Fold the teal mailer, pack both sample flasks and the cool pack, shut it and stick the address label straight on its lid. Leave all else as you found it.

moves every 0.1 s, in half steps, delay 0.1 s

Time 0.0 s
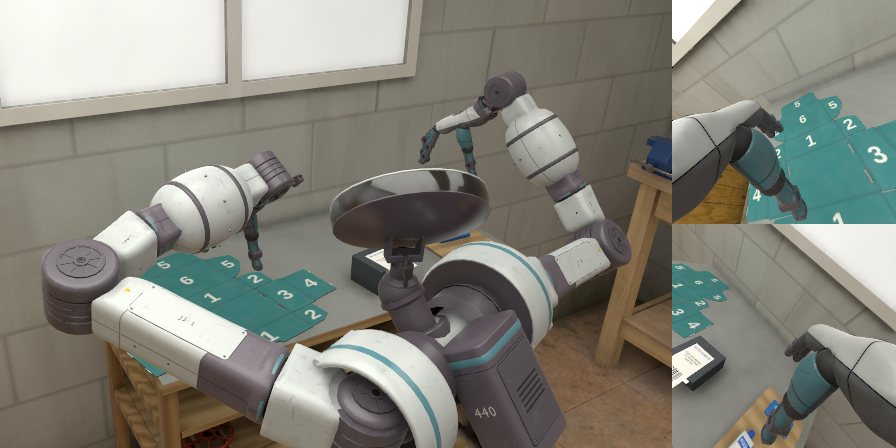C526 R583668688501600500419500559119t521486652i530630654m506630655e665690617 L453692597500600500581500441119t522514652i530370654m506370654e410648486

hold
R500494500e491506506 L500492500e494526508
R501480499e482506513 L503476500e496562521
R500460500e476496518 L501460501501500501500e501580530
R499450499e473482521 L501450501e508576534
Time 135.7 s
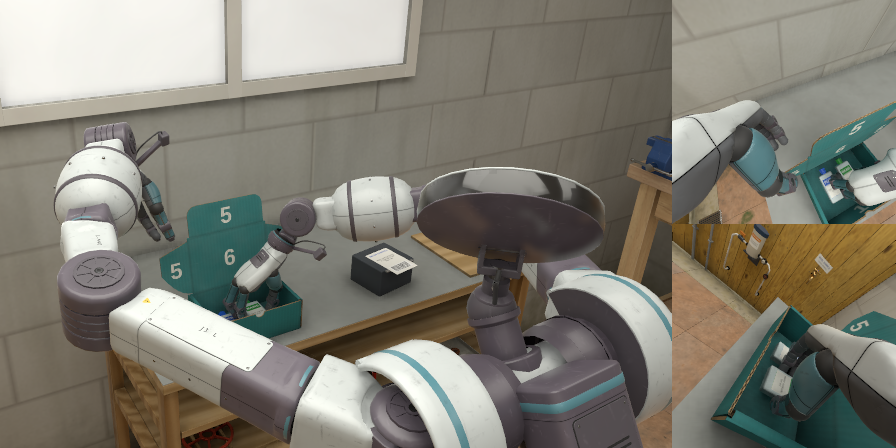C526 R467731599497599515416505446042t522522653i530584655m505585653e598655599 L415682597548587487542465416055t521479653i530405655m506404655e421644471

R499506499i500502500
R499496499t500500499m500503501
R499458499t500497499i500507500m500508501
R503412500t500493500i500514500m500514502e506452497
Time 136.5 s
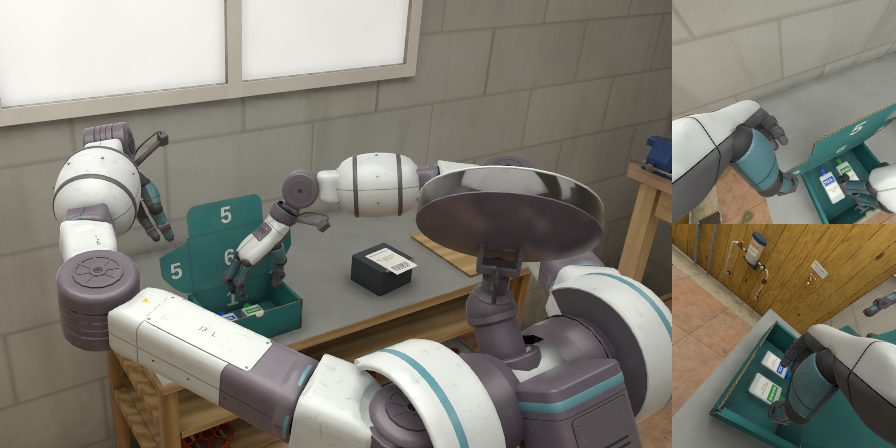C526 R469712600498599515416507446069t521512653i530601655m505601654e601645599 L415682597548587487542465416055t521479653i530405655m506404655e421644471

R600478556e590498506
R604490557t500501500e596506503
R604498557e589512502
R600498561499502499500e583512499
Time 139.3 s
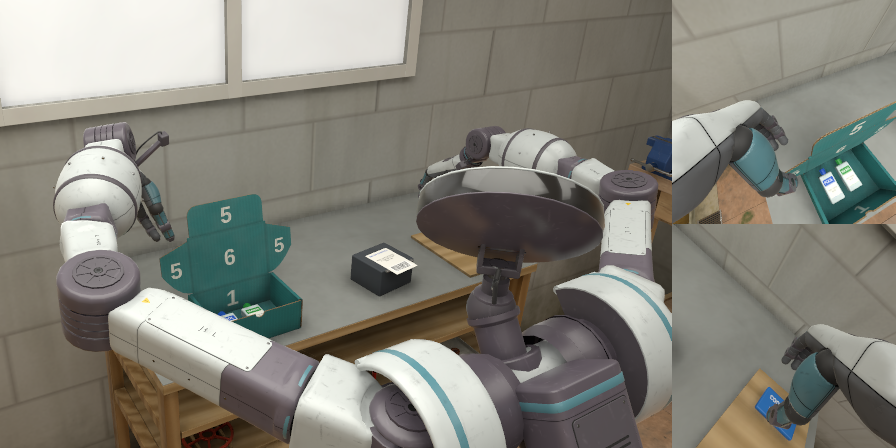C526 R589709710504600505435499576080t521508653i530608655m505608654e662648592 L415682597548587487542465416055t521479653i530405655m506404655e421644471

R545546534500522500500
R515518513501510499500
hold
hold
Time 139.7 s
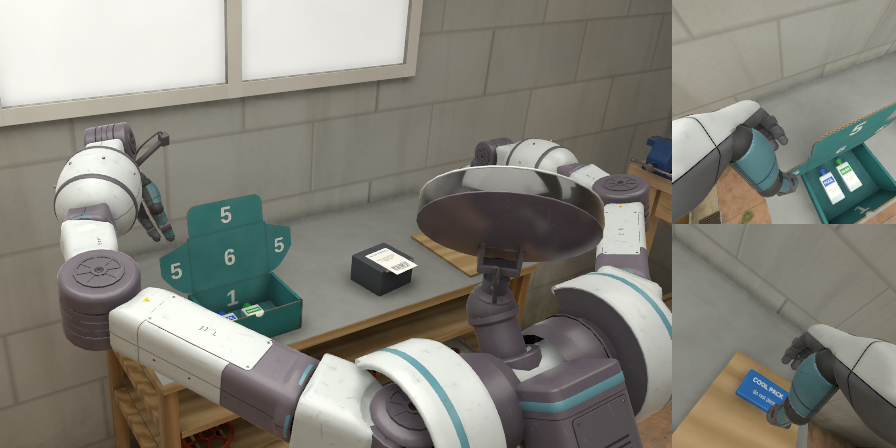C526 R599717718504600504449499586080t521508653i530608655m505608654e660651593 L415682598548587487542464416055t521479653i530405655m506404655e421644471

hold
R499540493500502500500
R499576487
R499586487500502500500
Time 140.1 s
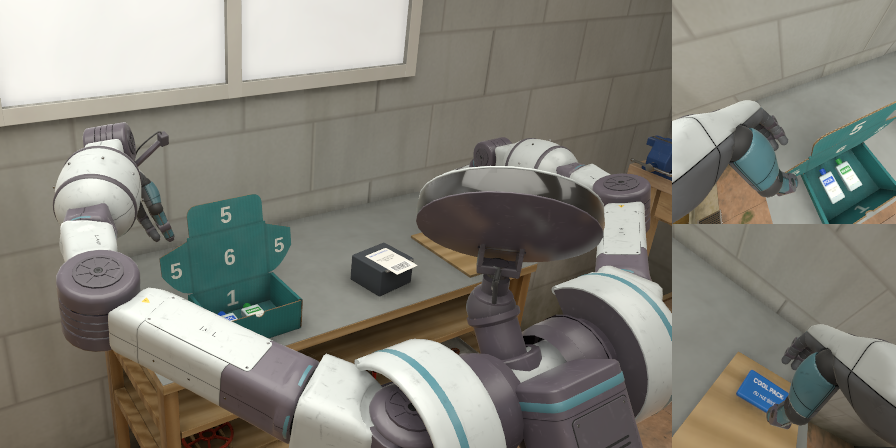C526 R599718717505600505449498586080t521508653i530608655m505608654e661651593 L415682597548587487542465416055t521479653i530405655m506404655e421644471

R499562496e499516501
R499534499
hold
hold
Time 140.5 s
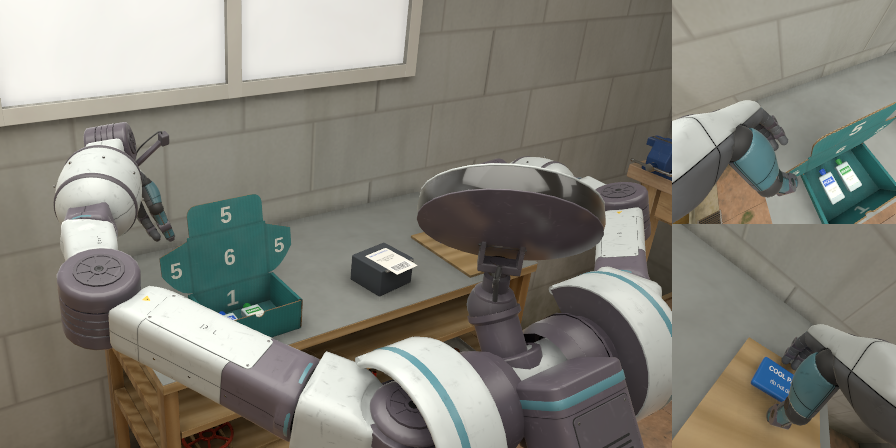C526 R599732716505600505450498587080t521508653i530608655m505608654e661655593 L415682597548587487542465416055t521479653i530405655m506404655e422643471

hold
hold
Rt501504500i500497500m500497500
Rt501506500i500496500m500495500
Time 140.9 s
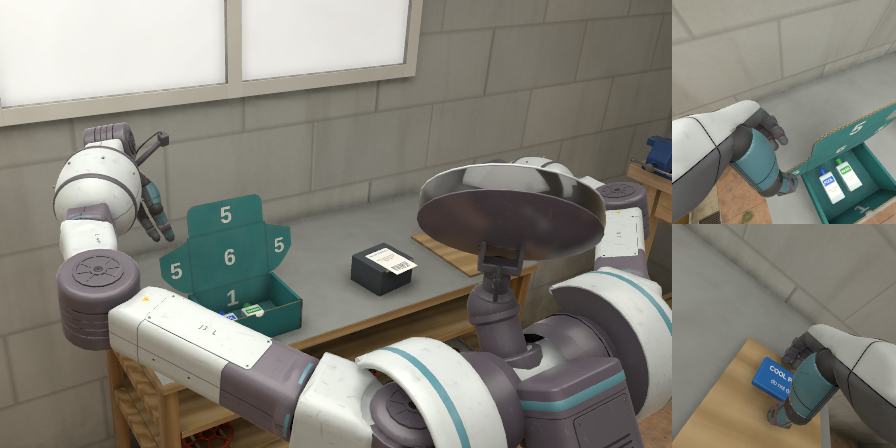C526 R598732716505600505450499587079t521508653i530608655m505608654e661655593 L415682597548587487542464416055t521479653i530405655m506404655e422643471

Ri500495500
Ri500495500m500495500
Rt500506500i500495500m500495500
Ri500495500m500495500
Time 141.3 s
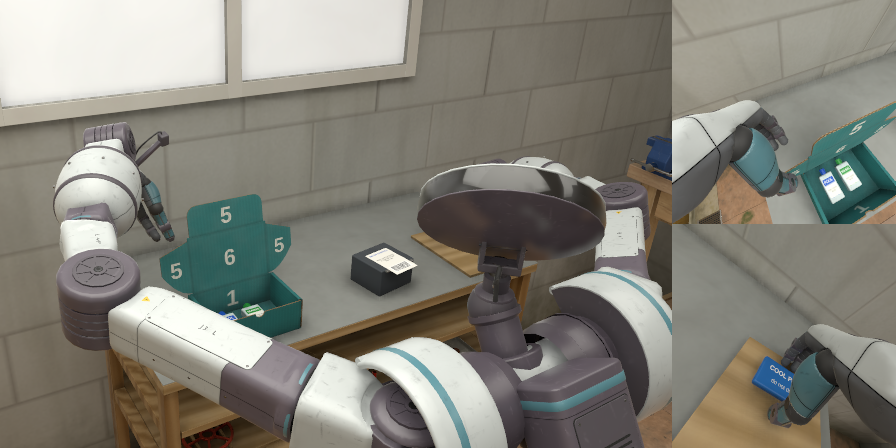C526 R599732716505600504450499587071t521510653i530602655m505602654e661655593 L415682597548587487542465416055t521479653i530405655m506404655e422643471

Rt500506500i500495500m500495500
Ri500495500m500495500
Rt501506500i500495500m500495500
Ri500495500m500495500
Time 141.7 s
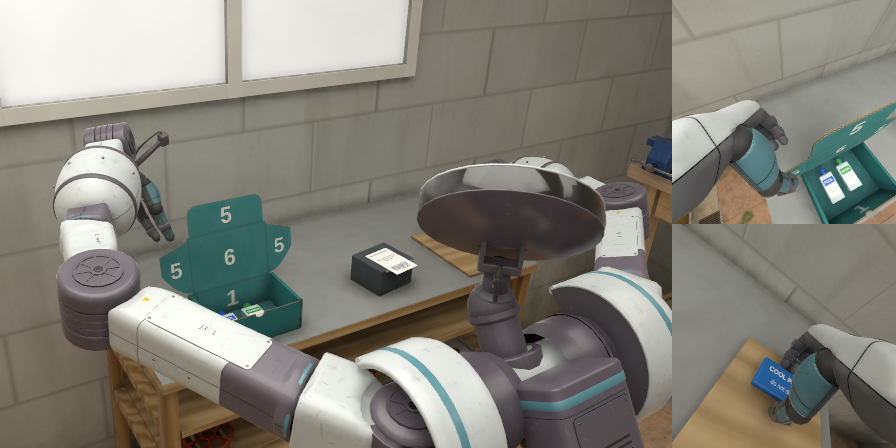C526 R598732716505600505450499587062t521514653i530597655m506596654e661655593 L415682597548587487542465416055t521479653i530405655m506404655e422643471

Rt501506500i500495500m500495500
Rt501506500i500495500m500495500
Rt500501500i500494500m501500500
Ri500499500m501500500
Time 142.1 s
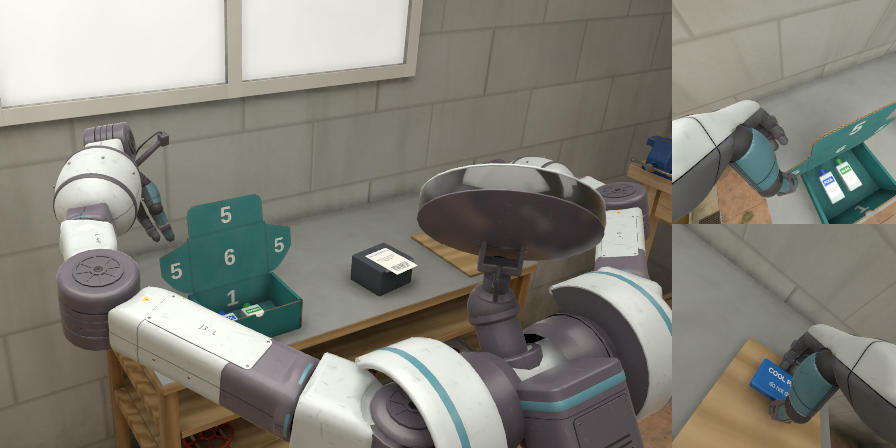C526 R598732716505600505450498587056t521516653i530592655m505591655e661655593 L415682597548587487542465416055t521479653i530405655m506404655e422643471

Rt501507500i500497499m500498499
Rt501513499i500494498m500496499
Rt501517499i500491498m500495499
hold
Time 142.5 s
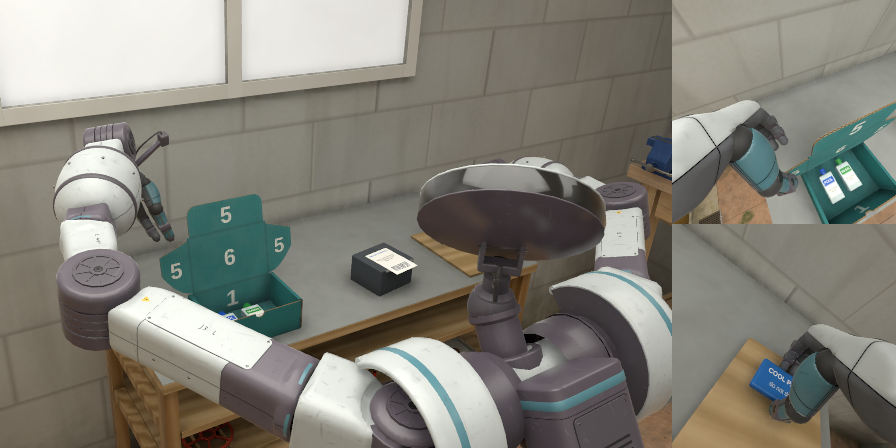C526 R599732716505600505450498587054t521516653i530591654m506591654e661655593 L415682597548587487542465416055t521479653i530405655m506404655e422643471

R500496503i500491499m500495499
R500482503t502516498
R499452501
R499414499
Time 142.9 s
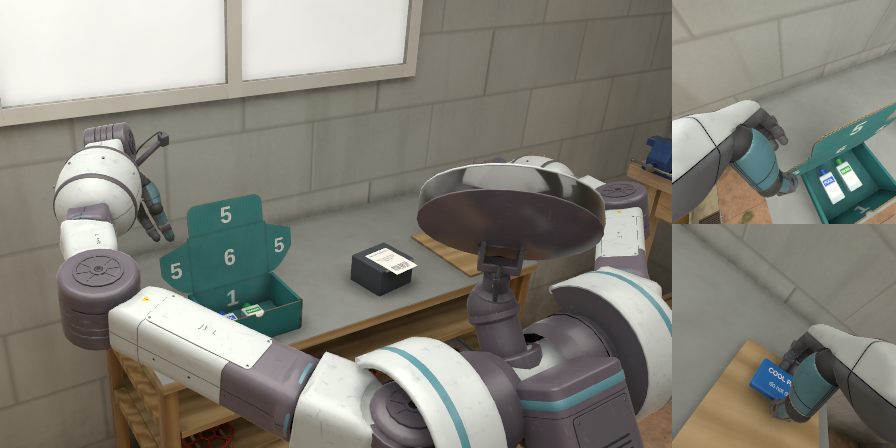C526 R598730716505600505450498587053t521517653i530591655m506591654e661655593 L415682597548587487542464417055t521479653i530405655m506404655e421643471

R492392489
R480390474500496500500e516454487
R463412455500486500500e521458487
R448438436500472500500e528472483
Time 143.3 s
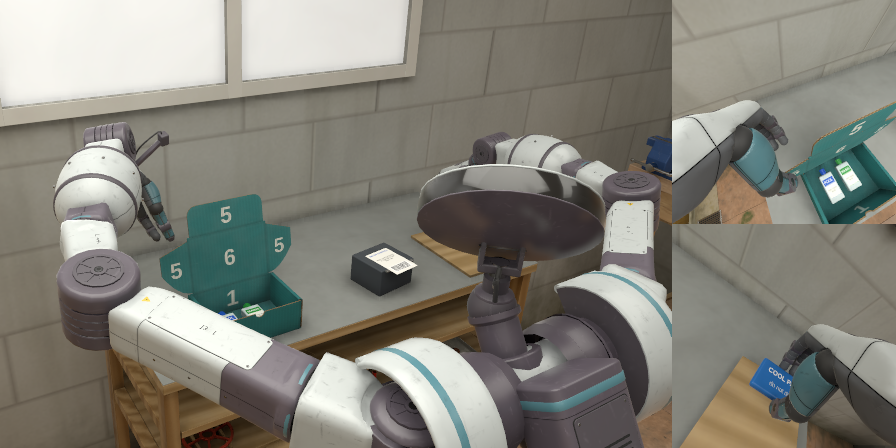C526 R596710713505600505448498586053t522518653i530591655m506591654e664648591 L415682597548587487542464416055t521479653i530405655m506404655e421643471

R435466423500464500500
R433486415497460500500
R427496412499460501500
R427500412499460501500e514506494
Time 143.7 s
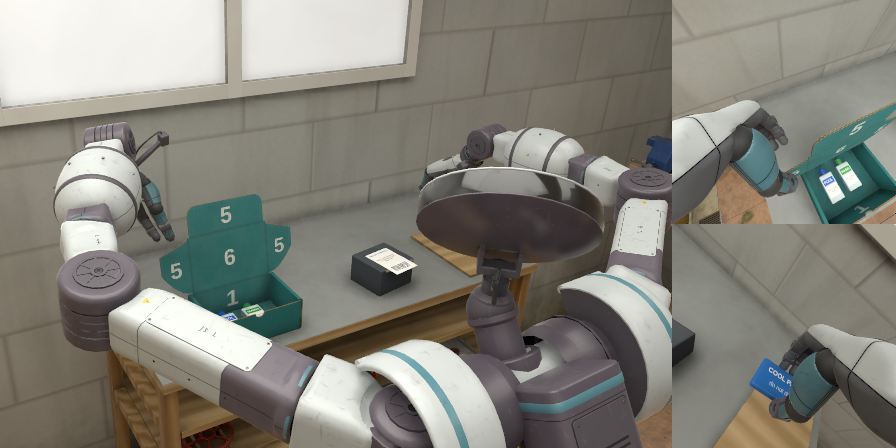C526 R583703697503600507429498570053t522518653i530591655m506591654e670645588 L415682597548587487542464416055t521479653i530405655m506404655e421644471

R427502412499460501500t500515498e506498497
R426500410499458501500
R426502410499458501500
R426498413499460501500
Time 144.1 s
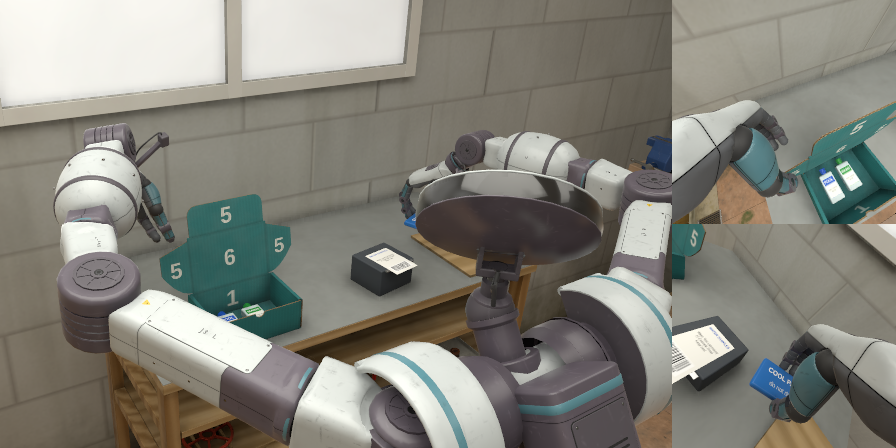C526 R568703679501600508412497548053t521518653i530591655m506591654e673646587 L415683597548587487542464417055t521479653i530405655m506404655e421645471

R427502412497460500500e489502506
R427502412499460501500e483496508
R426500410499460501500
R426504410499460501500
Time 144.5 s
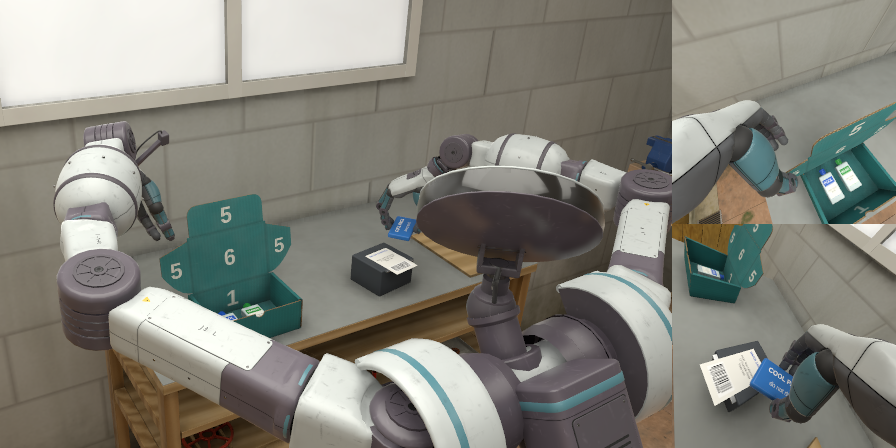C526 R554703662499600508403497522053t521518653i530591655m506591654e671646588 L415682597548587487542465416055t521479653i530405655m506404655e422644471

R426502413499458501500e467504515
R427504412499458501500e463502517
R426500410499460501500e459504518
R427500412500460500500e456506518
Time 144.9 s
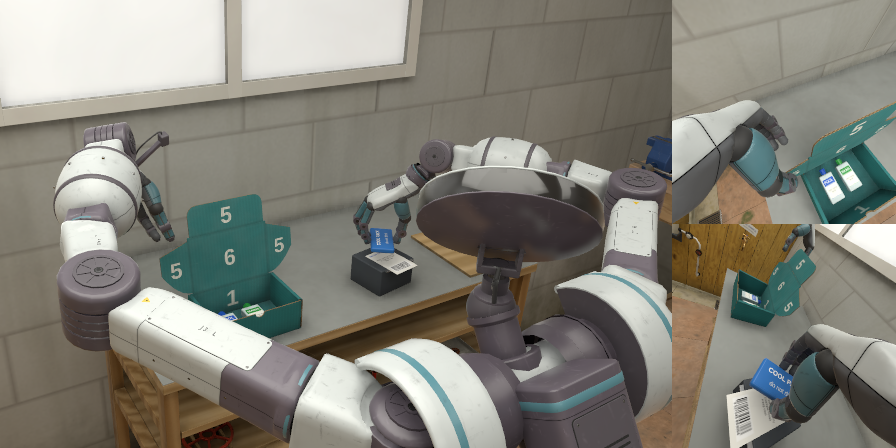C526 R539703644496600508400497494053t521518653i530591655m506591654e665646591 L415682597548587487542464416055t521479653i530405655m506404655e421644471

R426500413500460500500e449502519
R424502415499460501500e442504521
R421502418499460501500e433500521
R417502422499460501500e422504521
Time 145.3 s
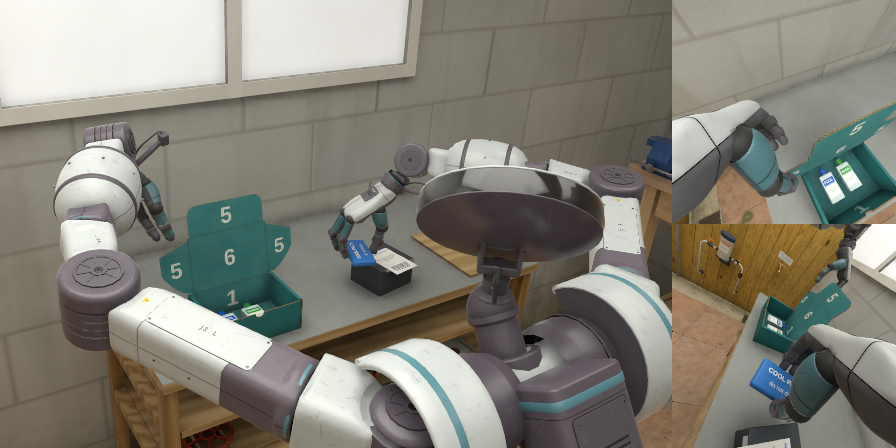C526 R524703627494600507406497467053t521518653i530591655m506591654e656647594 L415682597548587487542464416055t521479653i530405655m506404655e421644471

R411502427500464500500e416504521
R408504433500472500500e409502519
R404502440500482500500e415498514
R403502444e412494511
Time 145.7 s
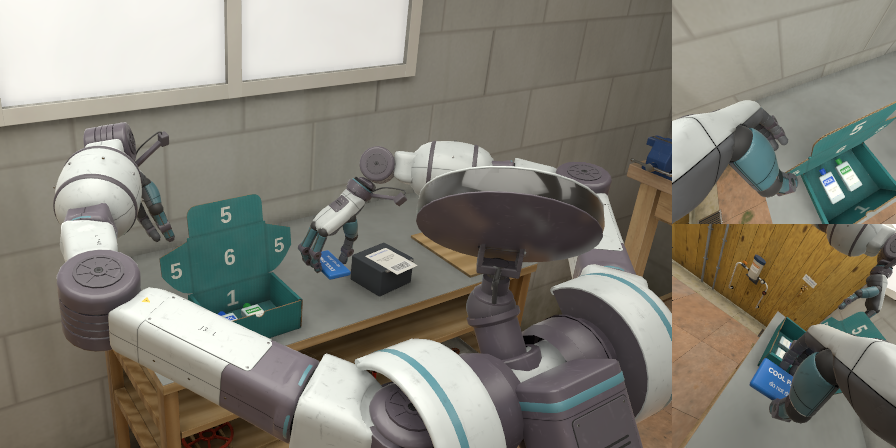C526 R506704612493600506416497446053t521518653i530591655m506591654e639647599 L415682597548587487542464416055t521479653i530405655m506404655e421644471

R401504446e414490507
R400506447e411492504
R400504447e408494501
R400506444499500501500e410494497
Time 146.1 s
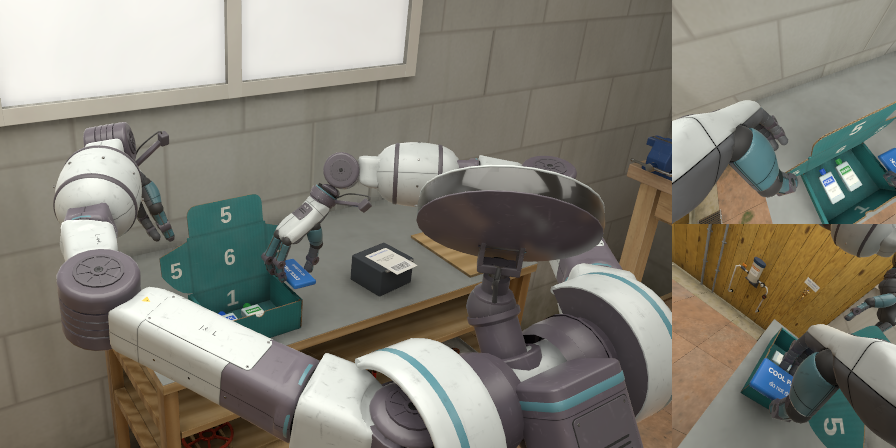C526 R485705602493600505417497444053t521518653i530591655m506591654e621646600 L415682597548587487542464416055t521479653i530405655m506404655e422644471

R400504447e411492492
R400502447e408496490
R422504459e428498490
R461504477e463498494
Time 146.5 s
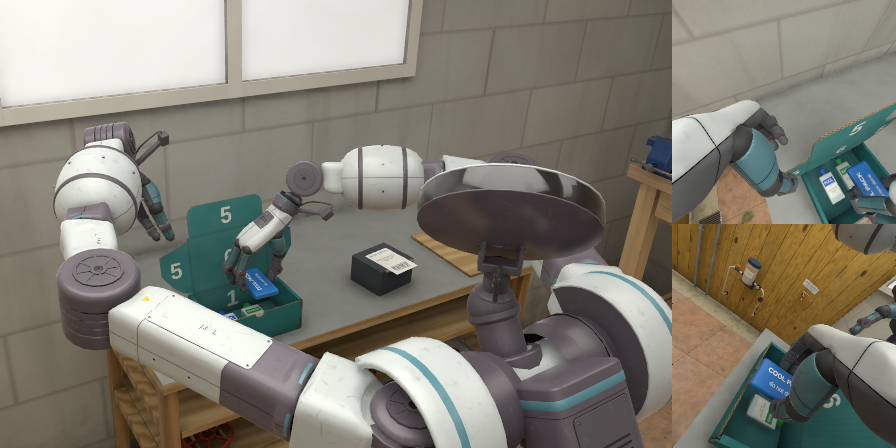C526 R465706591493600504417497444053t521518653i530591655m506591654e602644599 L415682597548587487542464416055t521479653i530405655m506404655e422643471

R490496496e496498499
hold
hold
hold
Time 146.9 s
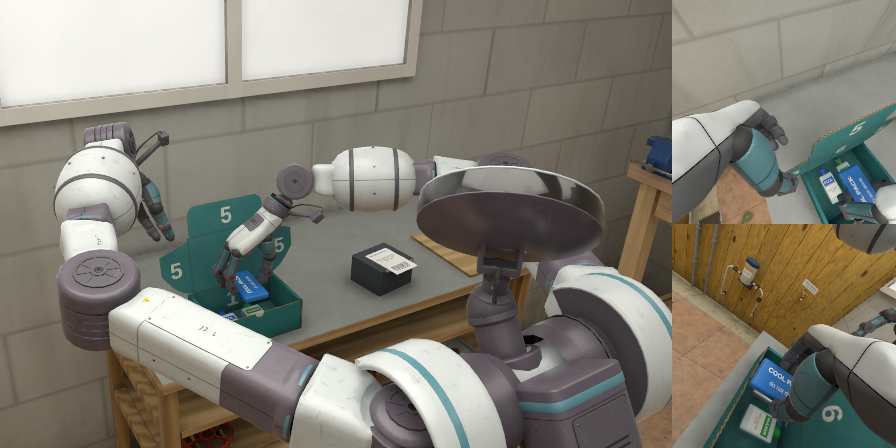C526 R463706589493600505417496445053t521518653i530591655m506591654e597644598 L415682597548587487542465416055t521479653i530405655m506404655e421644471

hold
R497500500
hold
R500500500
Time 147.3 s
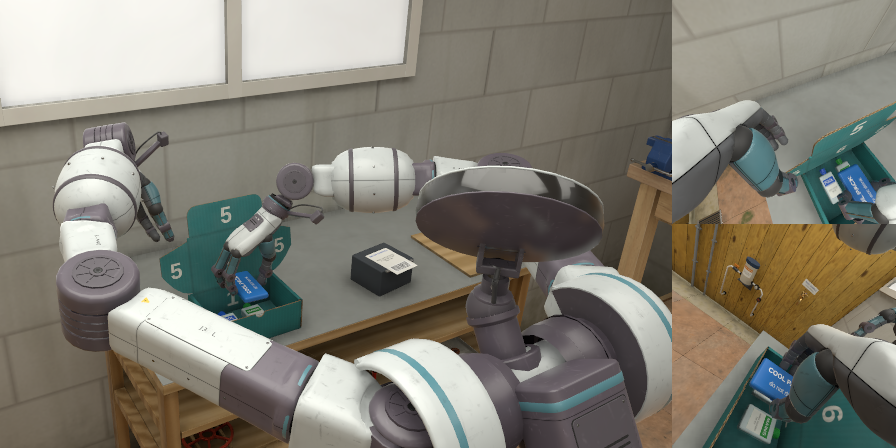C526 R462706589492600505417496445053t521518653i530591655m506591654e597645598 L415682597548587487542464416055t521479653i530405655m506404655e421644471

hold
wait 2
R491530517
R483562531
R486590528500502500500e479546501
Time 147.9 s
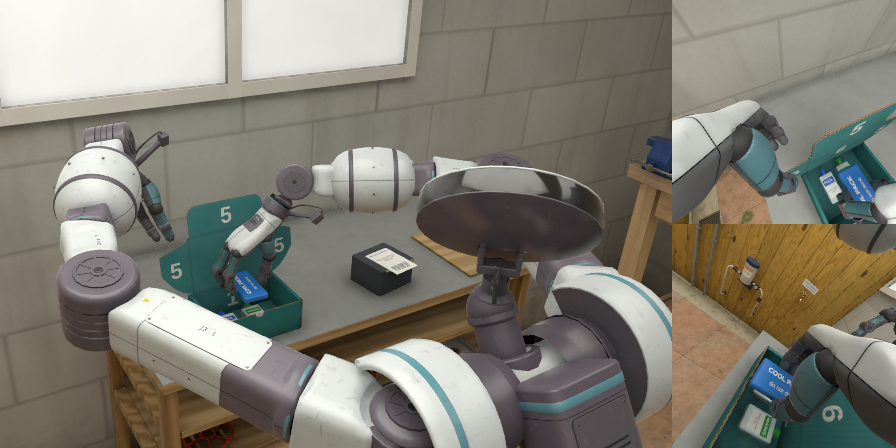C526 R462707590492600505417496445053t521518653i530591655m506591654e596646598 L415682597548587487542465416055t521479653i530405655m506404655e421644471

R491590514501502501500e490538501
R499574501
R501552499
R501524499
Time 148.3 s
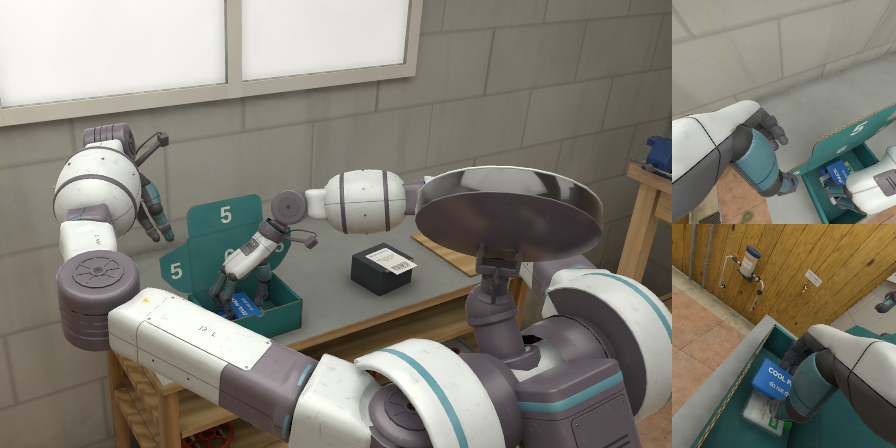C526 R460725594493600505417496445053t521518653i530591655m506591654e593655598 L414683597548587487542464417055t521479653i530405655m506404655e421644471

hold
hold
R500500500
hold
hold
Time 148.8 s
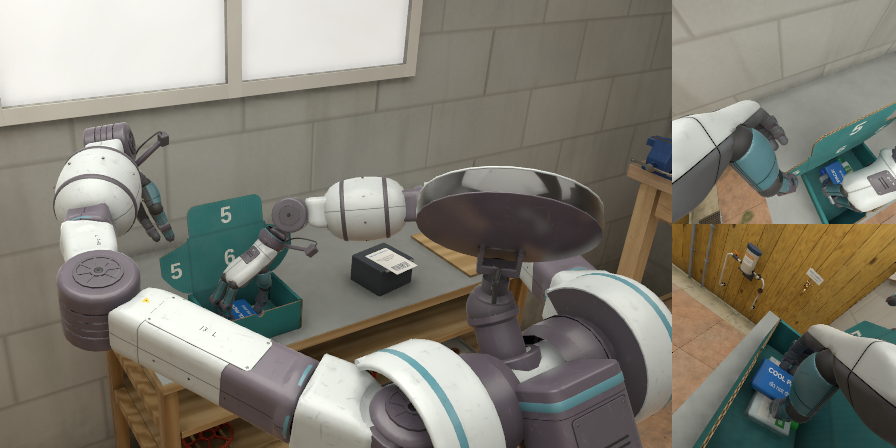C526 R460728594492600505417496445053t521518653i530591655m506591654e594657598 L415682597548587487542464416055t521479653i530405655m506404655e421644471

hold
R501498499
R503498500
hold
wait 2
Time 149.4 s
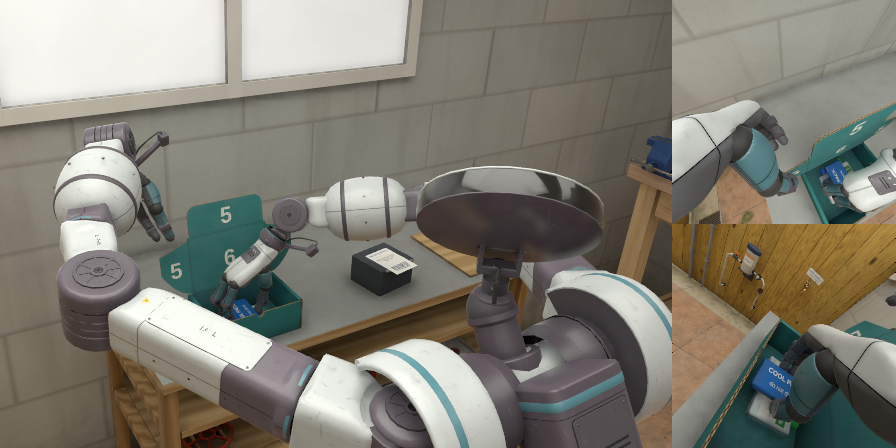C526 R460728594492600505417496445053t521517653i530591655m506591654e594657598 L415682597548587487542464416055t521479653i530405655m506404655e421644471

R500498500t500508499i500495499m500497499
Rt501500500i500499500m500499500
R500496500t500499500i500501500m500501500
R500496500
R500494500t499500500i500501500m500502500
R500490500t500499500i500501500
R504456499t500496500i500505500m500505500e506472500
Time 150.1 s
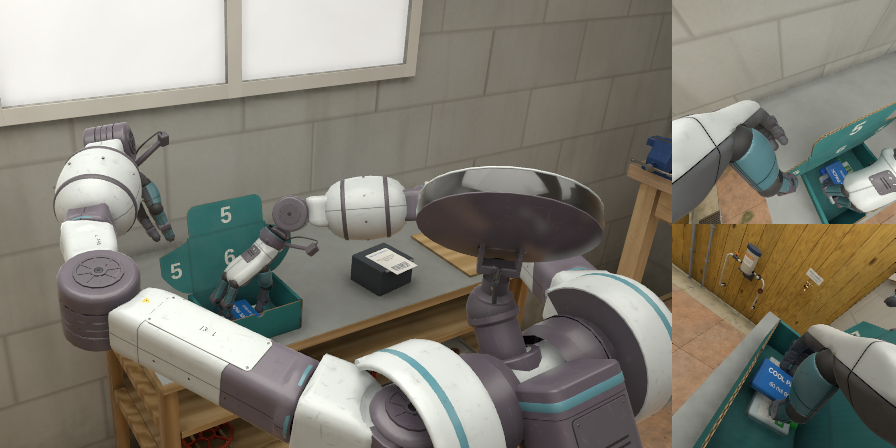C526 R460727594492600505417496445057t521515653i530593655m506592655e594657598 L415682597548587487542464416055t521479653i530405655m506404655e421644471

R511420497499502499500t500494500i500511500m500511500e514452500
R518396502496514496500m500511500e524434499
R527398507490528493500t500498500m500507500e533428499
R538406519485542490500t501501500e547424496
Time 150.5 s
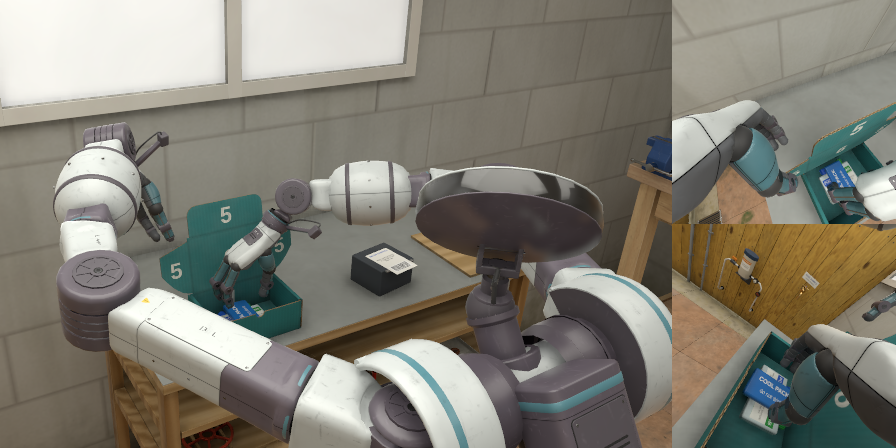C526 R462714594493600504415497448071t521511653i530602655m506602655e597649598 L415682597548587487542464416055t521479653i530405655m506404655e421644471

R554420529480550486500e558434496
R568432543479552487500e566440496
R575444547479554487500e572444493
R577448550479554487500e575448491
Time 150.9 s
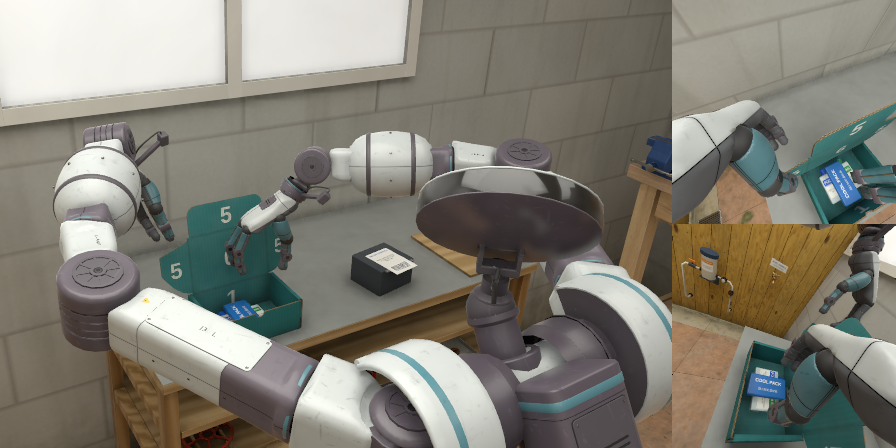C526 R472697599501600493402499478072t521511653i530603655m506604655e608635598 L415682597548587487542464416055t521479653i530405655m506404655e421644471

R579448551480554486500e569450488
R577450553479554484500e567452485
R570452557479554484500e552458485
R538458572479554487500e516464487
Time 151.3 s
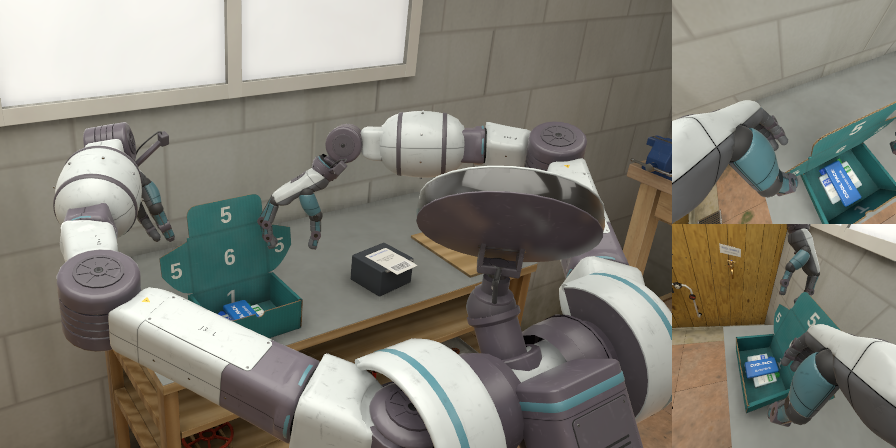C526 R489687608504597478402508516072t522511653i530603655m506604655e622625595 L415682597548587487542464416055t521479653i530405655m506404655e421644471

R499470585480552486500e473472490
R458488586480552486500e426480494
R432502579480554486500e397488495
R419510574480554486500e383496492
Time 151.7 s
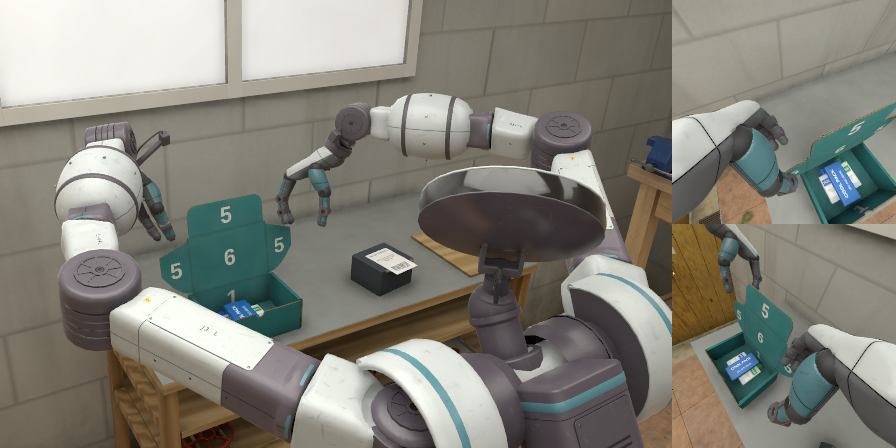C526 R491679623501592462415521549072t522511653i530603655m506604655e619619593 L415682597548587487542465416055t521479653i530405655m506404655e421644471

R423508567483550486500e381502488
R450506544490532490500
hold
R499502501503502500500
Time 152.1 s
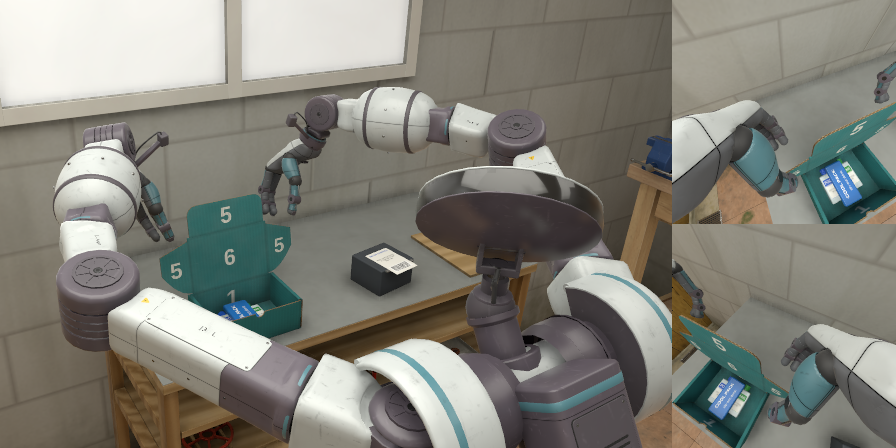C526 R477680636495587450438536569072t522512653i530604655m506604655e598619592 L414683597548587487542464416055t521479653i530405655m506404655e421644471

R501500499
R499500499501500501500
R496510496t500504500i500497500m500496500 L501510499t500496500i500504500m500504500
R497524489t500508500i500493500m500493500 L507522496500502500500t500493500i500508500m500508500
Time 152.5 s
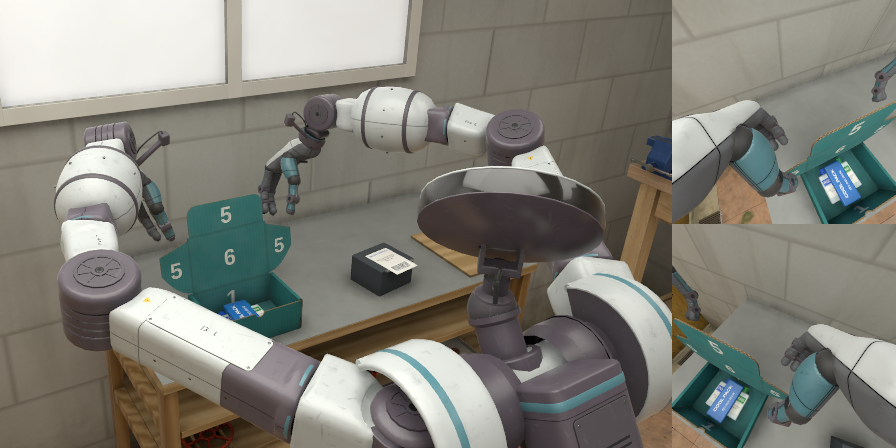C526 R477680636494587451439535571072t522512653i530604655m506604655e598619592 L415682597548587487542465416055t521479653i530405655m506404655e422644471

R497534483t500511500i500490500m500490500 L514532492t500490500i500511500m500511500
R497536483t500512500i500489500m500489500 L518534490500502500500t500489500i500506500m500507500
R499538482501502501500t500510500i500489500m500489500e508502503 L518534490500502500500t500496500i500506500m500506500
R499536482t500509500i500489500m500489500e506500503 L517536492500502500500t500497500m500504500
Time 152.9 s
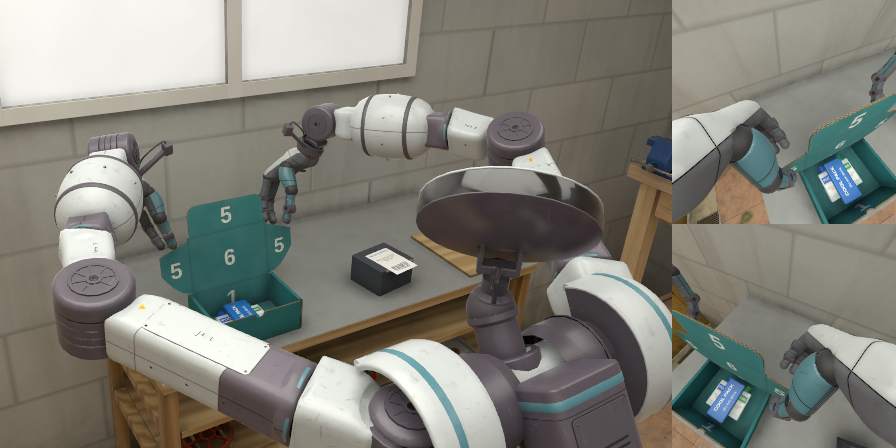C526 R476686633494587451438535570052t522522653i530594655m506594655e599621592 L417688596548587487541465416036t521470653i530415655m506414655e420647469

R499528484t500509500i500494500m500495500e506502503 L513530493500502500500i500503499m500502499
R499516493t500502500i500495500m500495500e504504501 Lt501493499i500506499m500503499
Rt500503500 Lt500498500i500501500m500501500
Rt499500500m500499500 Lt500496499i500503500m500502500
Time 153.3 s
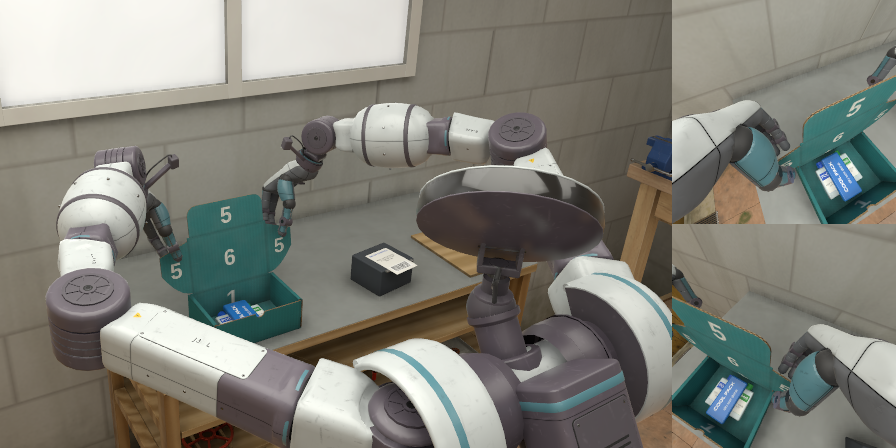C526 R476692630493587452439535571032t522532653i530584655m506585655e600621593 L420693594547587486540465415028t522467653i530419654m506418654e419649466

Rt500506499i500496499m500498499 Lt499502500i500498500m500499500
Rt500502500i500499500m500499500 Li500498500
Rt500503499i500498499 Lm500499500
Rt500499500i500500501m500499500 Lt500497500i500504500m500504500
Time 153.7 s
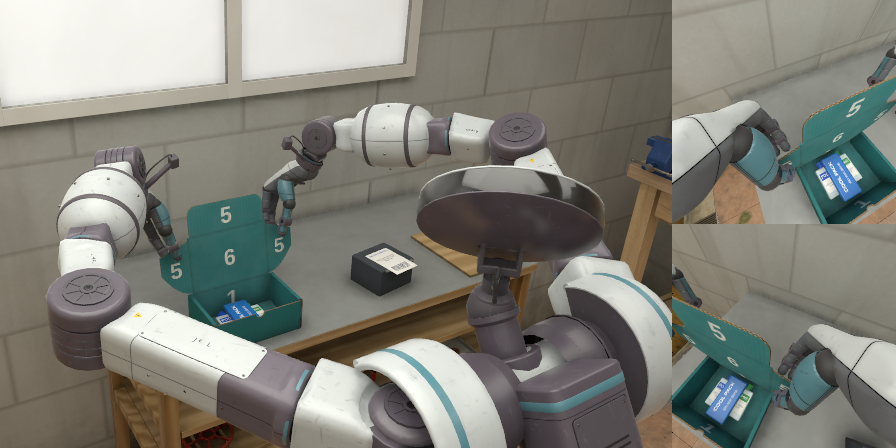C526 R476692631493587452439534571026t522534653i530580654m506582654e600621593 L420693594547587486540465415026t521465653i530419654m506418654e419649467

Rt500503500i500496500m500496500 Lt500496500
Rm500495500 Lt500496500m500504500
Ri500494500m500495500 Lt500496500i500505500m500504500
Rt500503500i500495500m500495500 Lm500504500
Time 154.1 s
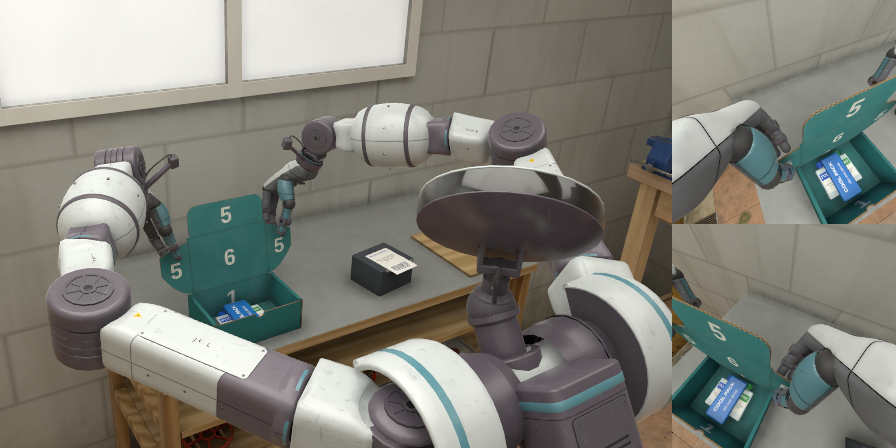C526 R476692631493587452439534571022t522536653i530578655m506579655e600621593 L420693595547587486540465415020t521462653i530423654m506422654e419649467

Rt500503500i500495500m500495500 Lt500497500i500504500m500504500
Rt500503501i500494500m500495500 Lt500497500i500505500m500505500
Rt499503501i500494500m500495500 Lt500496500i500505500m500504500
Rt499504500i500494500m500495500 Li500505500m500505500
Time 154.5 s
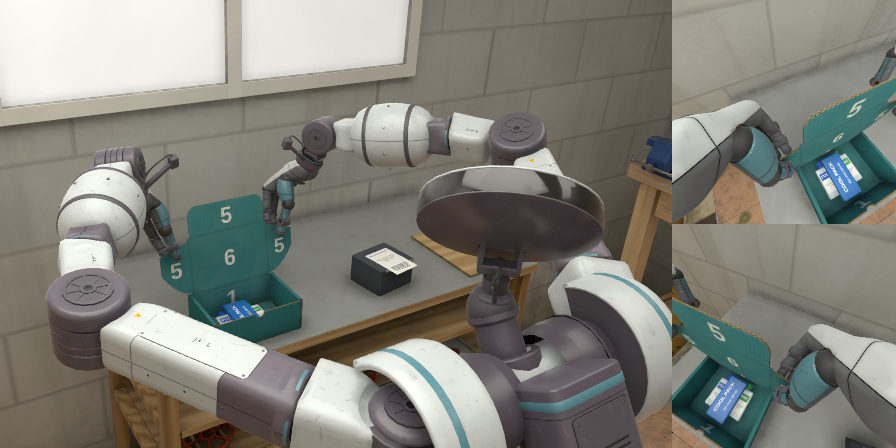C526 R476692631493587452439534571013t522539653i530572655m506573655e600621593 L420693595547587486540465415011t522459653i530428655m506427654e419649467

Rt500506500i500494500m500495500 Lt500496500i500505500m500505500
Rt500507500i500499500m500495500 Lt500496500i500505500m500505500
Lt500501500m500505500
Rt500505498i500494498m500499499 Lt500493498i500505498m500501499
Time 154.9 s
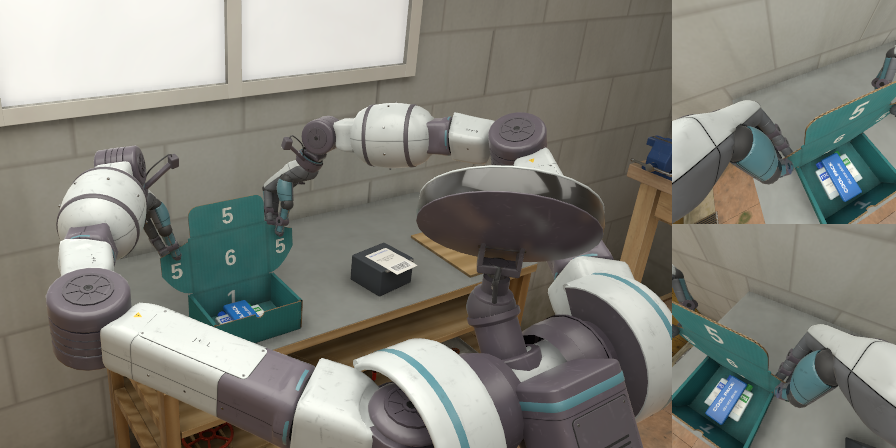C526 R476692631493587452439534571002t521544654i530567656m506567655e600621593 L420693595547587486540465415002t522455653i530433655m506433654e419649467

Rt501513495i499487496m500496498 Lt501484494i499510495m500503497
Rt502521491i499482493m500493496 Lt502476491i499514493m501504496
Rt503523491i499483493 L500500500t502478492
R504498496500512500500t503524491i499483493m501493496 L503500494500488500500i499515494m501506498
